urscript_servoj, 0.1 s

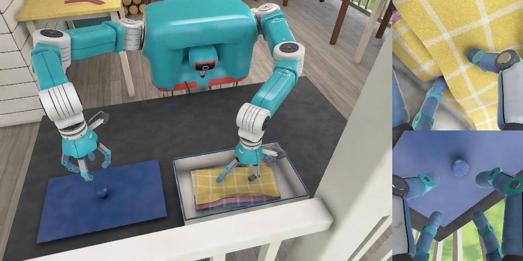R joints 100 67 -89 66 108 -90 19, 570 -407 145, 1 1 -100, 100 0 1, 55, tips 0 -34 123, 34 0 123, 0 34 123, -34 0 123. L joints 96 13 -80 42 -86 84 59, 590 29 22, 3 1 -100, 98 21 3, 33, tips 0 23 124, 95 0 109, 0 -23 123, -96 0 108. Torso joints 327. Base. Camera 1098 -216 719, -72 13 -69, 20 98 -3
servoj([1.7406, 1.1721, -1.5575, 1.1567, 1.8803, -1.5642, 0.3245]) # right
rq_move(143) # right
set_thumb([0.000, -0.034, 0.123]) # right
set_index([0.034, 0.000, 0.123]) # right
set_middle([0.000, 0.034, 0.123]) # right
set_ring([-0.034, 0.000, 0.123]) # right
servoj([1.6696, 0.2348, -1.3948, 0.7356, -1.5078, 1.4685, 1.0336]) # left
rq_move(188) # left
set_thumb([0.000, 0.023, 0.124]) # left
set_index([0.095, 0.000, 0.109]) # left
set_middle([0.000, -0.023, 0.123]) # left
set_ring([-0.096, 0.000, 0.108]) # left
set_torso([0.327])
set_base([0.000, 0.000, 0.0000])

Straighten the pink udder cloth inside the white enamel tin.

servoj([1.7408, 1.1711, -1.5576, 1.1549, 1.8804, -1.5648, 0.3238]) # right
set_middle([0.000, 0.035, 0.123]) # right
set_ring([-0.035, 0.000, 0.123]) # right
servoj([1.6646, 0.2399, -1.3965, 0.7488, -1.5078, 1.4667, 1.0410]) # left
rq_move(255) # left
set_thumb([0.000, 0.005, 0.114]) # left
set_index([0.093, 0.000, 0.111]) # left
set_middle([0.000, 0.001, 0.110]) # left
set_ring([-0.093, 0.000, 0.111]) # left
set_base([0.000, 0.000, -0.0002])
